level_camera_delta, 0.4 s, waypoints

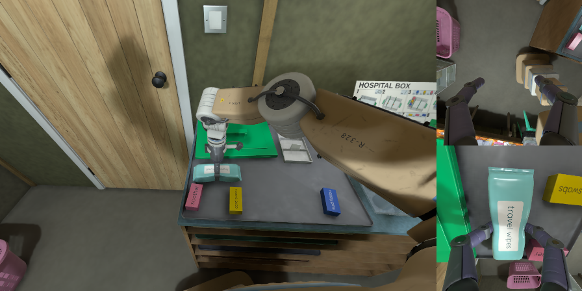R -3 560 406, 0 100 -5, 1 -5 -100, 46, tips 0 -32 146, 0 31 146. L -440 215 142, 0 100 0, 95 0 31, 91, tips 0 54 146, 0 -53 147. Base. Head -18 46. Camera 599, 0 72 69, 100 0 0

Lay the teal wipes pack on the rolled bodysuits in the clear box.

R643435512501532500485t500503499i500494499 L501500500500500500501t500501500i500500500 B500500500
